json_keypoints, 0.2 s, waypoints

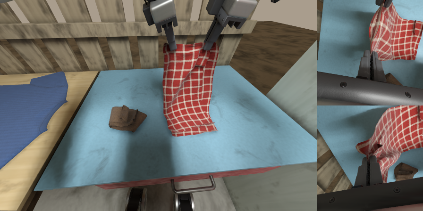R 497 -126 394, 25 15 -96, -96 -10 -26, 3. L 488 -19 395, 28 -32 -91, -96 -10 -26, 3. Base. Head 3 46. Camera 121 4 504, 69 4 -72, 5 -100 0
{"right": {"points": [467.7, -144.2, 508.5, 508.4, -125.2, 396.6, 486.2, -127.5, 390.5]}, "left": {"points": [454.8, 19.4, 503.3, 476.8, -19.9, 391.5, 498.9, -17.7, 397.5]}, "base": [0.0, 0.0, 0.000], "head": [0.053, 0.801]}

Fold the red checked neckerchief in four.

{"right": {"points": [447.5, -141.9, 607.3, 502.7, -119.3, 502.4, 480.2, -122.4, 492.8]}, "left": {"points": [429.5, 20.2, 603.0, 469.0, -15.8, 495.1, 487.3, -13.3, 502.8]}, "base": [-0.3, -0.1, 0.000], "head": [0.045, 0.802]}
